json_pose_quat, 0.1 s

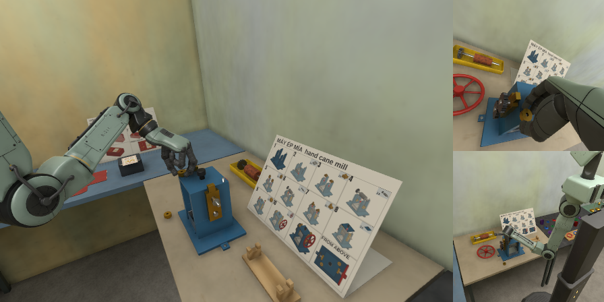R 481 176 207, 0 0 -100, 77 -63 0, 24, tips 19 34 148, 31 77 150, 8 77 149, -13 51 67. Base. Camera 261 -510 553, 47 79 -38, 83 -54 -10
{"arm": {"position": [0.481, 0.176, 0.207], "rotation": [0.000, 0.904, 0.427, 0.000], "gripper": 0.024, "thumb": [0.019, 0.034, 0.148], "index": [0.031, 0.077, 0.150], "middle": [0.008, 0.077, 0.149], "ring": [-0.013, 0.051, 0.067]}, "base": [0.000, 0.000, 0.000]}

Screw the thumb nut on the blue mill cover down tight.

{"arm": {"position": [0.479, 0.175, 0.214], "rotation": [0.000, 0.903, 0.429, -0.001], "gripper": 0.038, "thumb": [0.019, 0.027, 0.149], "index": [0.029, 0.086, 0.149], "middle": [0.008, 0.086, 0.149], "ring": [-0.013, 0.049, 0.074]}}
